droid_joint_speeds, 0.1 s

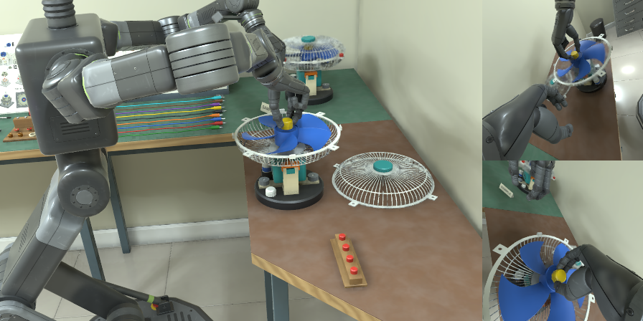R joints 118 48 -119 118 -106 48 -130, 463 -142 200, -1 0 -100, 89 46 -1, 22, tips 14 28 124, 24 65 125, 6 65 126, -10 40 59, -21 40 54. L joints 75 38 -57 97 88 -77 -14, 489 94 228, 0 0 -100, -37 93 0, 37, tips 15 -21 124, 24 -72 125, 6 -73 125, -10 -40 66, -21 -39 60. Torso joints 314. Camera 110 -1194 688, 19 86 -47, 96 -26 -7

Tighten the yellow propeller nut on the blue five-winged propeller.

[-0.04, -0.50, 0.12, 0.11, -0.44, 1.25, 2.23, 0.93, 0.003, 0.019, -0.005, 0.000, 0.000, 0.000, 0.003, -0.016, -0.008, 0.000, 0.000, 0.000, -0.002, 0.005, -0.009, 0.00, 0.00, 0.00, 0.00, 0.00, 0.00, 0.00, 0.62, 0.000, 0.000, 0.000, 0.000, 0.000, 0.000, 0.000, 0.000, 0.000, 0.000, 0.000, 0.000, 0.000, 0.000, 0.000, -0.002]
